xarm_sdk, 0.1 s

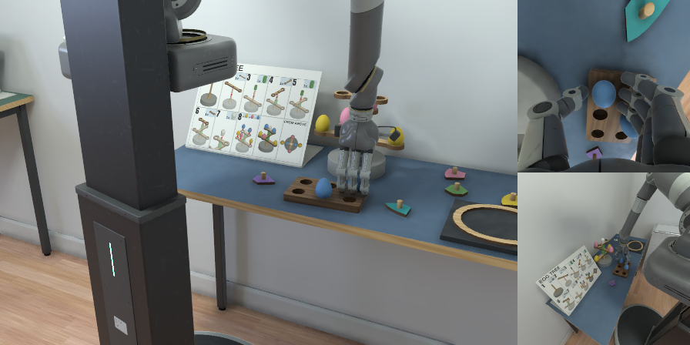R 475 -209 45, 0 0 -100, -92 -38 0, 54, tips 0 -39 176, 30 37 178, 0 37 178, -30 37 178. Base. Camera -738 -926 668, 69 61 -39, 66 -75 -1
arm.set_servo_cartesian([475.1, -208.6, 45.4, 179.9, 0.2, -67.6])
arm.set_gripper_position(299)
arm.move_thumb(0.0, -39.5, 175.7)
arm.move_index(30.3, 37.2, 178.4)
arm.move_middle(0.0, 37.4, 178.0)
arm.move_ring(-30.3, 37.2, 178.2)
base.move(0.0, 0.0, 0.0)

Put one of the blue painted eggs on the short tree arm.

arm.set_servo_cartesian([474.9, -208.6, 45.9, 179.9, 0.2, -67.6])
arm.set_gripper_position(291)
arm.move_thumb(0.0, -37.6, 175.7)
arm.move_index(30.3, 34.7, 178.4)
arm.move_middle(0.0, 35.3, 178.1)
arm.move_ring(-30.3, 35.2, 178.2)
base.move(0.1, 0.0, 0.0)
